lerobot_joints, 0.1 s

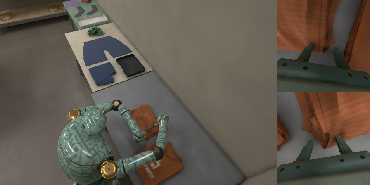R joints 110 23 -103 66 -109 85 28, 677 -151 836, 15 9 -99, 16 98 11, 64. L joints 112 -16 -101 81 -129 103 55, 469 -137 838, 27 9 -96, -16 -98 -13, 58. Torso joints 190. Base. Camera 51 -538 2193, 41 47 -78, 79 -62 4
{"right_j1.pos": 109.9, "right_j2.pos": 23.2, "right_j3.pos": -103.1, "right_j4.pos": 66.5, "right_j5.pos": -108.6, "right_j6.pos": 84.8, "right_j7.pos": 28.1, "right_grip.pos": 58, "left_j1.pos": 111.9, "left_j2.pos": -15.6, "left_j3.pos": -101.1, "left_j4.pos": 80.8, "left_j5.pos": -129.2, "left_j6.pos": 102.6, "left_j7.pos": 55.0, "left_grip.pos": 53, "t1.pos": 189.5, "forward.pos": 0.0, "left.pos": 0.0, "turn_left.pos": 0.0}

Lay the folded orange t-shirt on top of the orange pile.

{"right_j1.pos": 109.3, "right_j2.pos": 23.1, "right_j3.pos": -103.1, "right_j4.pos": 66.1, "right_j5.pos": -108.7, "right_j6.pos": 84.2, "right_j7.pos": 28.2, "right_grip.pos": 58, "left_j1.pos": 111.2, "left_j2.pos": -15.8, "left_j3.pos": -101.6, "left_j4.pos": 80.6, "left_j5.pos": -129.5, "left_j6.pos": 102.1, "left_j7.pos": 55.3, "left_grip.pos": 53, "t1.pos": 189.5, "forward.pos": 0.0, "left.pos": 0.0, "turn_left.pos": 0.0}
